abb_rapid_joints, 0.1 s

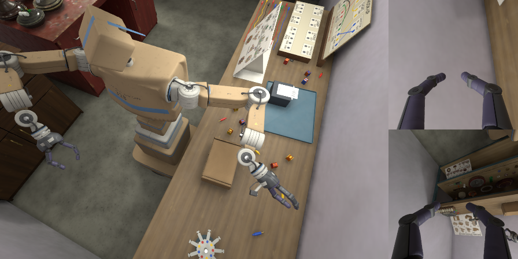R joints 122 38 -107 105 -42 14 17, 481 -102 981, 31 58 -75, -88 48 1, 51, tips 0 -34 146, 0 33 146. L joints 102 116 -92 115 -31 -63 112, 289 799 1029, 40 89 -21, -8 -19 -98, 30, tips 0 24 146, 0 -23 146. Torso joints 392. Base. Camera 473 516 1785, -39 -20 -90, -40 92 -3
T_ROB_R: MoveAbsJ [121.5,38.2,-107.2,105.3,-42.5,13.8,17.0], vmax, fine, tool0;
T_ROB_R: g_MoveTo 50.9;
T_ROB_R: Set_thumb [0.0,-34.3,146.1];
T_ROB_R: Set_index [0.0,33.2,146.2];
T_ROB_L: MoveAbsJ [101.9,115.8,-92.4,114.7,-31.0,-63.0,112.2], vmax, fine, tool0;
T_ROB_L: g_MoveTo 30.1;
T_ROB_L: Set_thumb [0.0,23.9,145.9];
T_ROB_L: Set_index [0.0,-22.8,146.4];
Set_torso [391.9];
Set_base [0.0,0.0,0.0];

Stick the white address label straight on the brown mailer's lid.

T_ROB_R: MoveAbsJ [121.4,38.2,-107.3,105.3,-42.4,13.7,16.9], vmax, fine, tool0;
T_ROB_R: g_MoveTo 51.4;
T_ROB_R: Set_thumb [0.0,-34.5,146.2];
T_ROB_R: Set_index [0.0,33.5,146.3];
T_ROB_L: MoveAbsJ [102.2,118.4,-94.2,110.5,-30.3,-68.1,112.9], vmax, fine, tool0;
T_ROB_L: Set_index [0.0,-22.8,146.0];
Set_torso [393.2];
